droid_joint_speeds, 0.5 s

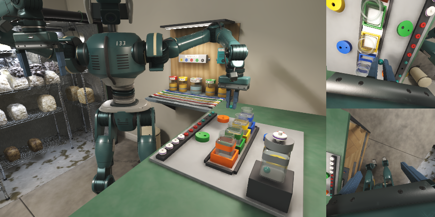R joints 115 36 -88 105 -66 100 -108, 398 -124 316, 0 0 -100, 0 -100 0, 110. L joints 49 116 -65 114 -79 72 -34, 252 534 142, 1 -1 -100, -55 -83 0, 15. Torso joints 438. Base. Camera 973 294 390, -94 -6 -34, -5 100 -3

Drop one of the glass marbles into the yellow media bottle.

[0.00, 0.00, 0.00, 0.00, 0.00, 0.00, 0.00, 0.00, -0.04, -0.33, 0.13, -0.36, -0.10, 0.14, -0.04, 0.89, 0.000, 0.000, 0.000, 0.000]
